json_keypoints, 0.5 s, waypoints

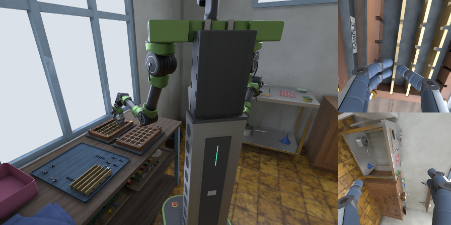R 432 -609 306, 65 -71 -28, 19 -21 96, 126, tips 0 -75 146, 12 74 147, -12 74 147. L 532 532 74, -6 -1 -100, 57 82 -4, 8, tips 0 13 145, 12 -12 146, -12 -12 146. Base. Camera -791 317 721, 91 -14 -40, -15 -99 -1
{"right": {"points": [355.0, -523.4, 339.5, 419.0, -593.7, 236.1, 446.0, -623.8, 376.4], "thumb": [0.0, -74.9, 145.6], "index": [11.5, 73.7, 146.7], "middle": [-11.5, 73.7, 146.7]}, "left": {"points": [538.3, 532.9, 193.4, 539.6, 543.2, 73.0, 523.5, 520.0, 74.1], "thumb": [0.0, 13.1, 144.8], "index": [11.5, -12.2, 146.2], "middle": [-11.5, -12.4, 146.3]}, "base": [0.0, 0.0, 0.000]}

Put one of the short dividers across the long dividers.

{"right": {"points": [354.7, -523.7, 339.4, 418.6, -594.0, 236.0, 445.7, -624.1, 376.4], "index": [11.5, 73.6, 146.8], "middle": [-11.5, 73.6, 146.8]}, "left": {"points": [457.0, 522.3, 232.4, 478.0, 551.1, 116.9, 482.3, 523.8, 114.3], "thumb": [0.0, 13.1, 145.8], "index": [11.5, -12.0, 147.0], "middle": [-11.5, -11.2, 147.0]}, "base": [0.0, -0.1, 0.000]}
